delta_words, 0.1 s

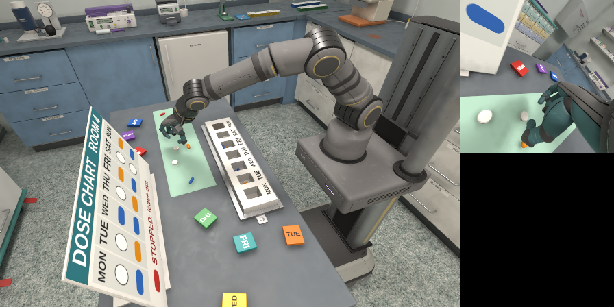R -191 500 618, 0 100 0, -85 0 53, 22, tips 13 15 90, 14 63 92, 5 36 62. Base. Camera 536, -2 67 74, 100 2 0

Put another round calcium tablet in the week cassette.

R down 27 away 1 close 6t501504500i500495500m500500500 B500500500
